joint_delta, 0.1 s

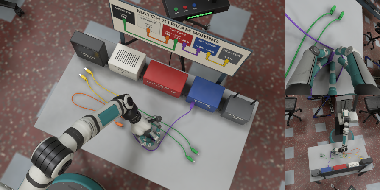R joints 12 53 83 127 -61 55, 614 -299 28, -19 -67 -72, -85 47 -21, 31, tips 0 -24 146, 23 -7 147, 14 19 146, -14 19 147, -22 -7 146. Torso joints 664. Base. Camera 394 -352 1403, 27 13 -95, 43 -90 0

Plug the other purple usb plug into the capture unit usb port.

R498504499499501504492t500502500i498501500m499498500r501498500l502501500 B500500500
